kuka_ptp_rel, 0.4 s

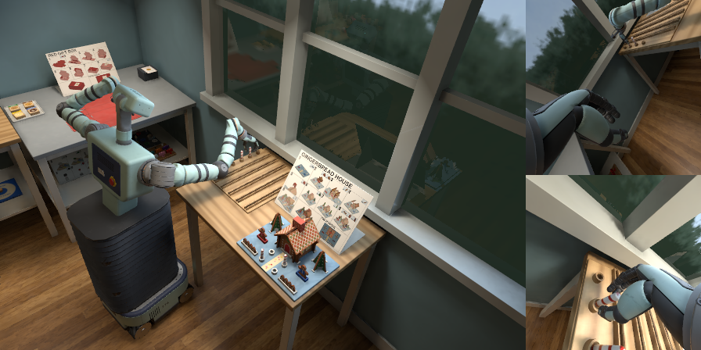R joints 74 25 -26 66 53 -119 104, 697 -190 61, 1 1 -100, 79 -61 0, 26, tips 12 20 104, 18 58 105, 4 59 105. L joints -15 86 63 135 136 -97 44, 336 330 220, 0 0 -100, -88 48 0, 22, tips 12 -22 105, 18 -57 105, 4 -57 105. Torso joints 180. Base. Camera -579 -1328 1297, 60 49 -64, 66 -75 5

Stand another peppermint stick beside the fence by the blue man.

R: GRIP(14.2)
R: SET_thumb({thumb_x 0.3, thumb_y 8.7, thumb_z 0.1})
R: SET_index({index_x 0.2, index_y -6.4, index_z 0.0})
R: SET_middle({middle_x -0.2, middle_y -6.6, middle_z 0.3})
L: GRIP(21.6)
